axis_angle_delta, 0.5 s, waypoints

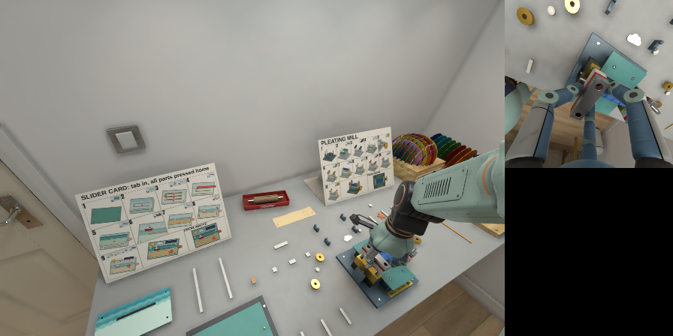R 314 -184 125, 5 -5 -100, 31 -95 6, 28, tips 0 -18 149, 20 14 148, -20 13 147. Base. Camera 62 201 668, 79 -8 -60, -10 -100 0

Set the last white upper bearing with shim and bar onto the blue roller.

position: 0.0 0.0 -2.9; gripper: 1.3; thumb: 0.0 1.0 -0.4; index: -0.2 -0.7 -0.1; middle: 0.2 -0.7 -0.2
base: 0.0 0.0 0.0
